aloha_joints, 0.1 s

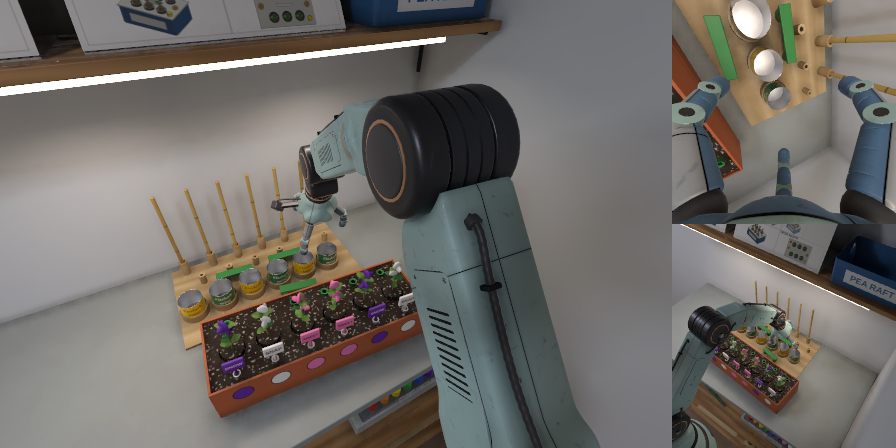R joints 7 30 90 -1 33 39, 629 -83 1048, 38 -7 -92, 64 -70 31, 130, tips 0 -73 147, 63 36 146, -63 36 147. Torso joints 310. Base. Camera 45 169 1574, 68 -37 -63, -48 -88 0
[0.124, 0.516, 1.569, -0.019, 0.576, 0.686, 0.91, 0.000, -0.073, 0.147, 0.063, 0.036, 0.146, -0.063, 0.036, 0.147, 0.310, 0.000, 0.000, 0.000]

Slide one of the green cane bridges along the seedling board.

[0.083, 0.636, 1.445, -0.019, 0.553, 0.825, 0.91, 0.000, -0.073, 0.147, 0.064, 0.036, 0.146, -0.064, 0.036, 0.146, 0.310, 0.000, 0.000, 0.000]
